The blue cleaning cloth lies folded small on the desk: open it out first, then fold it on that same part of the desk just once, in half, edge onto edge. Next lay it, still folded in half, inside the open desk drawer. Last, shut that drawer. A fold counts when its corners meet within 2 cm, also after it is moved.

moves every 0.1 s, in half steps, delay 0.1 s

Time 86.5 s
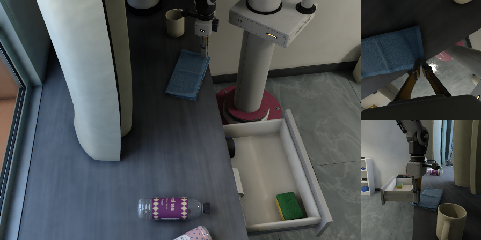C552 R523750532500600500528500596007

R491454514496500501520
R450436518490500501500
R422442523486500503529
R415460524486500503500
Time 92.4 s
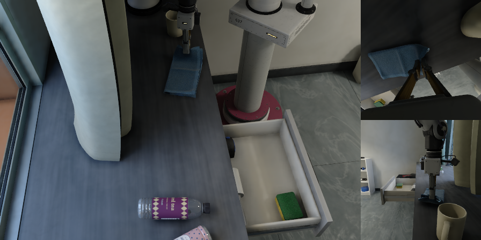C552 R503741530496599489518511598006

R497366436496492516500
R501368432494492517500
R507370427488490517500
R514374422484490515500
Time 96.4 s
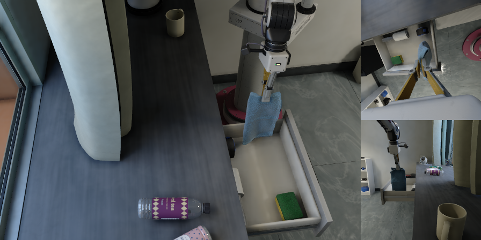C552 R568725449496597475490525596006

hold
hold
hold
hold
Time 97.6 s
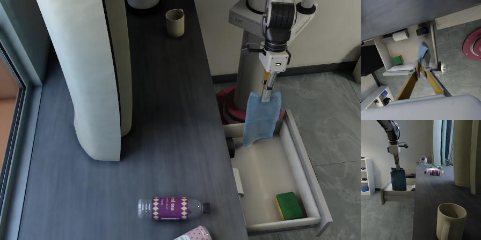C552 R568725449496597475490525596006

hold
hold
hold
hold
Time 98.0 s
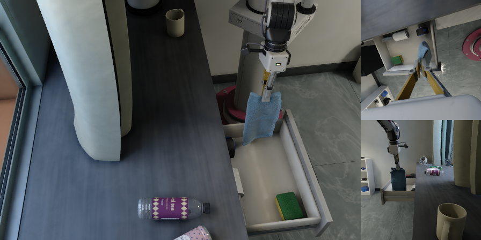C552 R568725449496597475490525596006

hold
hold
R496506513503498500500
R494514525506498500500
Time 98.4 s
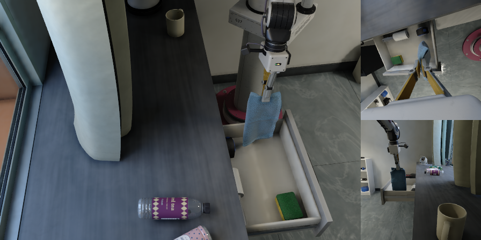C552 R568725449496597475490525596006

R493522527508500500500
R496530516510500499500
R500540486506500500500
R503550458500500500500
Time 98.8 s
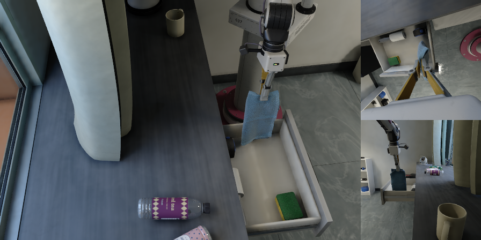C552 R567727452496597477490522597006

R508566431
R508582414
R510598407497500500500
R510608407496498499500
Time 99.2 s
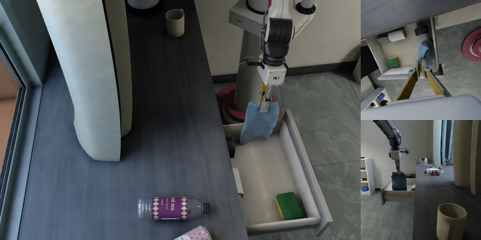C552 R568736444496597478490521597006

R510614410494498500500
R510616410494498500500
R511616408492500500500
R511614405489500500500
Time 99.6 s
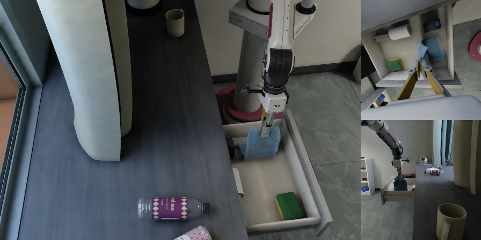C552 R569753430497597477489523597006

R511612403484500501500
R511608403482500501500
R510594410479500501500
R510580418479500501500
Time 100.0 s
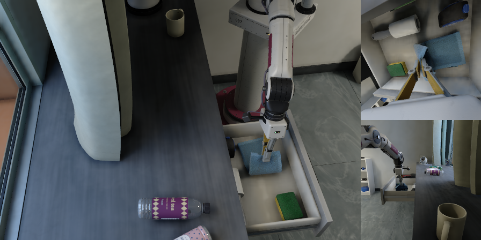C552 R571771415496596471490528595006

R509566427477498503500
R508554434475498503500
R506542444472498502500
R503526460
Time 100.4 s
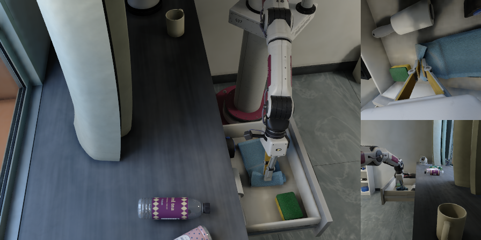C552 R572783404495592462489538592006

R502514476
R500504489494500500500
hold
hold
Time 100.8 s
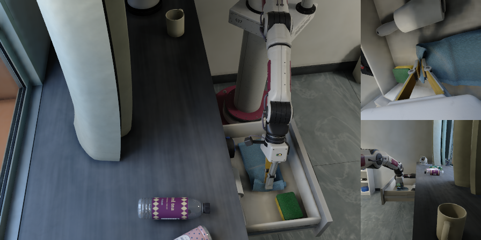C552 R573786399495588454488546588006

hold
hold
hold
R500502497
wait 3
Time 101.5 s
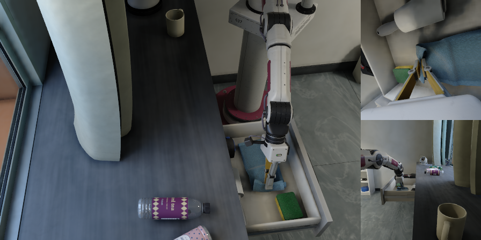C552 R573786398495588453488546588006

R499502499497500500500
R497500491494500500500
R496496484493500501511
R495494480492500500500
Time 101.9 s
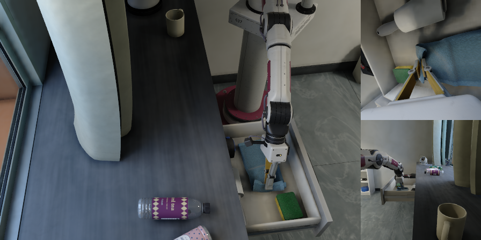C552 R573786398495588453488547588006

R495494480490500501514
R496494479490500501500
R496494476487500501500
R498498469484500501500
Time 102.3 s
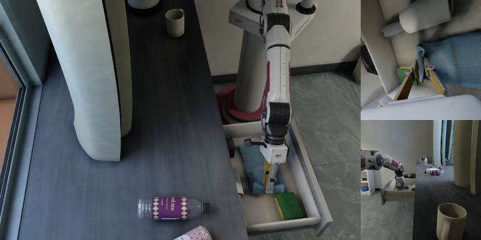C552 R572785395495586449488551585020

R501498460479500501500
R500494463
R503482475
R504452499503500500500
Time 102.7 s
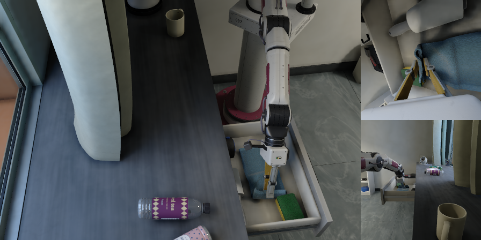C552 R572785391494582442488557581020

R507422521513500499500
R515398544523500497500
R528390560528500498497
R546394570528502498500
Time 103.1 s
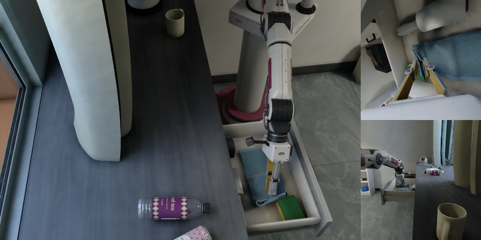C552 R572775391494583444488555583020

R563402573527502502495
R580416573523504506500
R590428569520506512500
R585442562515508513500
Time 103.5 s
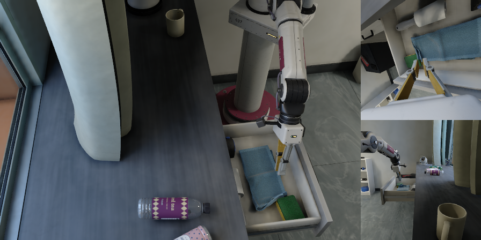C552 R581759402494590456489543590015

R573454549511508511500
R549470533
R528484517504502504500
hold
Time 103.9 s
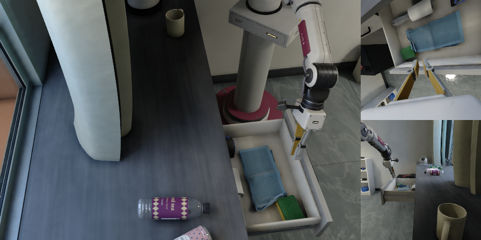C552 R593751410487592462490537593015

hold
hold
R484512513503514492500
R469522525506526486500
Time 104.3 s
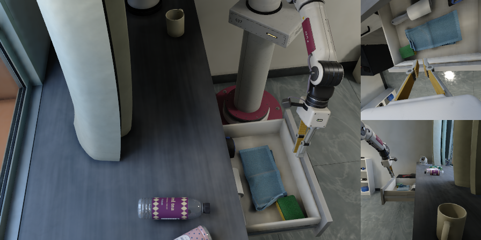C552 R594751411486592463490535593015

R451534536507538479500
R449536539509540477500
R447538540509542475500
R447540540509542475500
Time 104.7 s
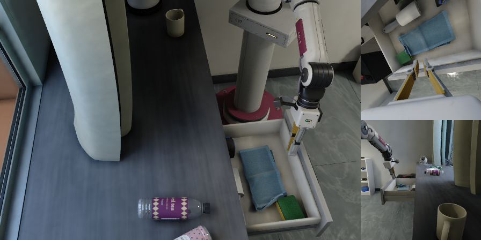C552 R589755415489594468508533594015

R451542539509542475500
R454546536510540473500
R461548532507534468500
R467548529505526462500
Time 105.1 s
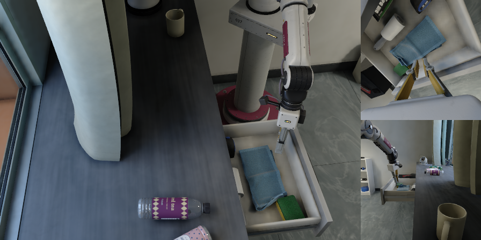C552 R581761421495597474533526591015

R473548527501518458500
R477548525499514453500
R480550522498514452500
R483552520496514450500
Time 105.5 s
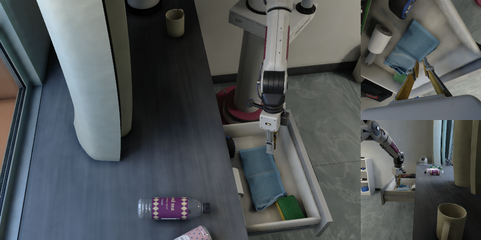C552 R576769426513596476548515586015

R486554520495514452500
R487552518495512455500
R490536513496510467500
hold
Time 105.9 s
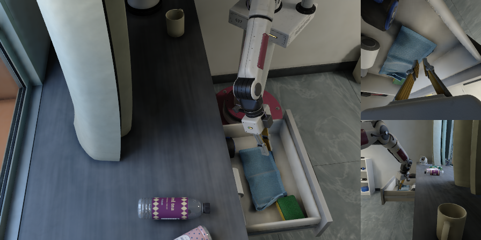C552 R574777429535589472557503582015

R499506501500502492500
hold
hold
hold
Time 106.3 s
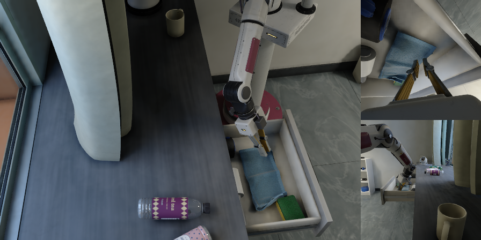C552 R573779430542586471559499581015

R500500500
hold
hold
hold
R501498501
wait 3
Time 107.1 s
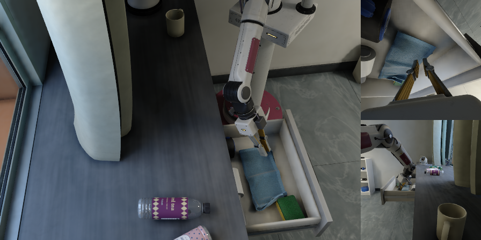C552 R573779430542586471559499581015

hold
R503494489498492513500
R507488476497484525503
R512482466495478538500
R513480462495476544500
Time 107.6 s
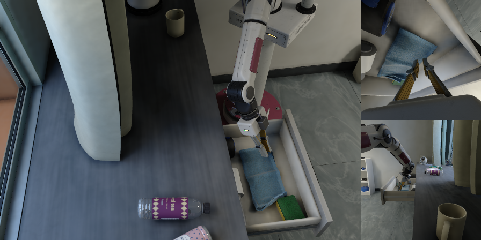C552 R574778428537588472555503583015

R515480461494474545500
R515480461495474544504
R515482461495474544500
R515484461495474544500
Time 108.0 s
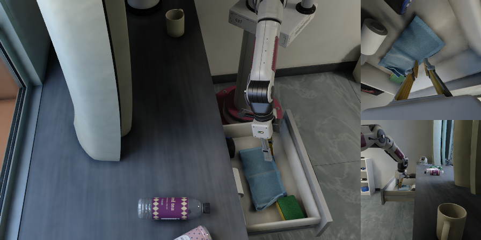C552 R576775422520594473540517590019

R517486461492474544500
R519488456491474542503
R522492445483472534500
R528494431476470527503
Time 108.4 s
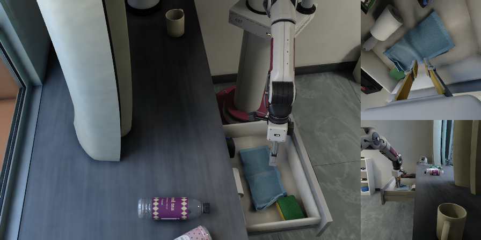C552 R578773416501596472522527594022

R529500421467468521500
R532504416466466517500
R531508417464468515500
R529508424469470514500
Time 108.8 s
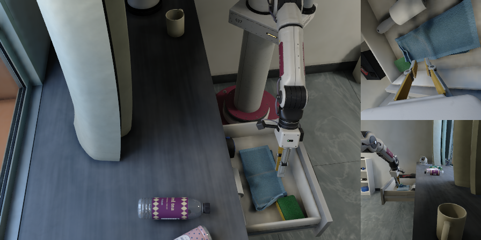C552 R583773404497590457502543590025

R523506447476478510500
hold
R504500487
hold
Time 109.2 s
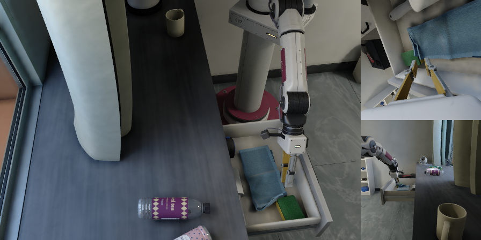C552 R586774396498584446490553584025

hold
hold
R499518493
R499534484500500500496
R500548477
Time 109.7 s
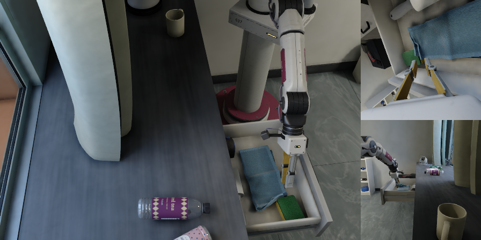C552 R586774395498584445489554583025

R500548475
R500540480
hold
hold
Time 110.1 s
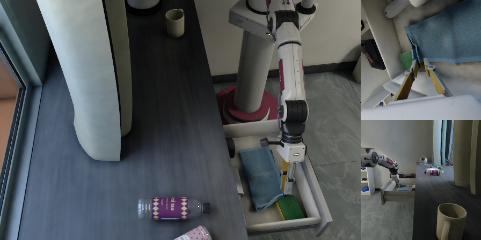C552 R586781392498584446489554584021

hold
hold
hold
hold
hold
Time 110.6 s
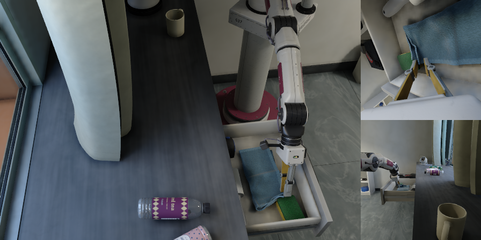C552 R586783391498584445489554583021

R500500497500500500492
R499498496500500500479
hold
hold
R499496499
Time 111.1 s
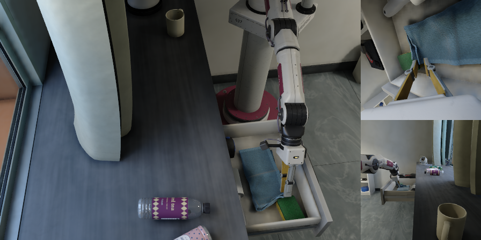C552 R586783391498584445489554583021

R500490497
R497480494497500500500
R496472493494500500500
R494474494
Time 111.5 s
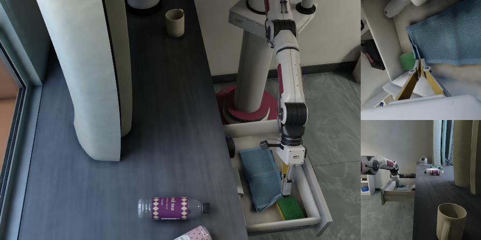C552 R586782391498584445489554583002

R497482497
hold
hold
hold
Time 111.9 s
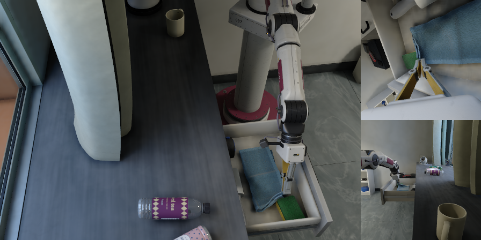C552 R585778390498582443489556582002

hold
R499492493496500501500
R497486486492500500500
R495478480487500501500
R495478480487500501500
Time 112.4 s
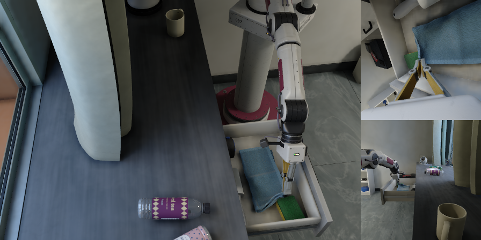C552 R585777389498581442489558581002

R495482483490500501500
hold
hold
R500500497497500500500
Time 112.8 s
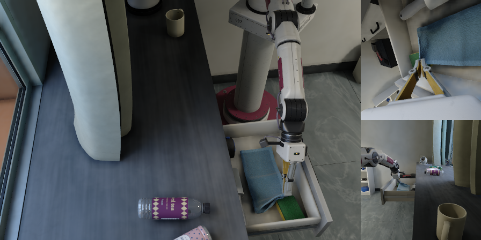C552 R584774386497578438489562578002

hold
hold
hold
hold
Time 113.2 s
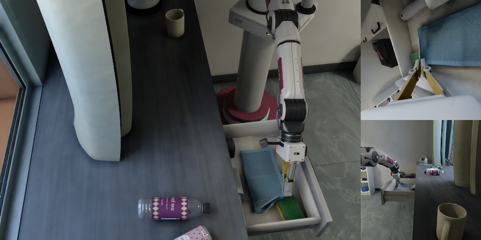C552 R584774386497578437489562577002

hold
R503510506503500500500
R505520514506500500500
R508530520510500499500
R508530520510500499513
R505522514
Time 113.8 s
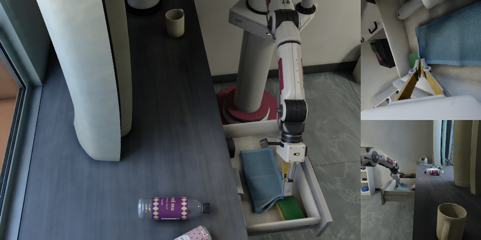C552 R585776387497579438489561578002

R504510510504500499520
R501494510
R501480513
R497458528503500500500
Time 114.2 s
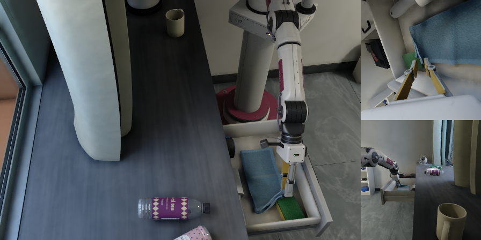C552 R586779390498581441489558581022

R495440547508500500500
R489438569520500500500
R483454586533500499500
R479476599542500501500
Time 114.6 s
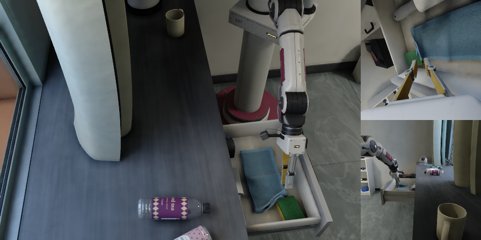C552 R585772395498583444489556582023

R476490604547500499500
R475500611547500499500
R473510618544502499500
R472522626541500499500
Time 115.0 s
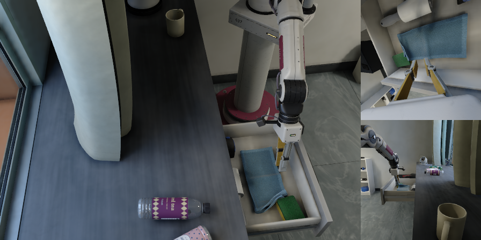C552 R582768411498593463489537592023

R470534627537500500500
R473536616533500499500
R479532596527500499500
R486522563
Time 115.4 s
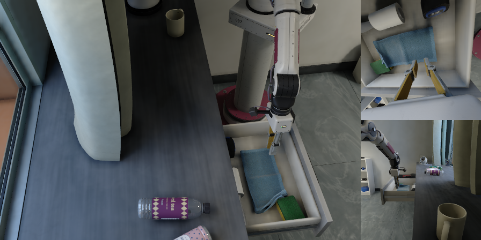C552 R578772430498598482490518598023

R492512535
hold
hold
hold
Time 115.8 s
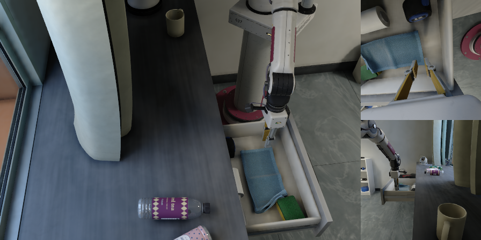C552 R576775438499599489490511599023

hold
R478526477499500501491
R458550457496500501500
R454570456
R468568470
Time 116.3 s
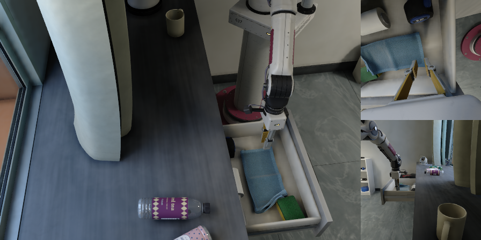C552 R574778436499599489490511599023

R483550500500500500500
R491528523503500500500
R494512540506500500500
R497504548508500500500
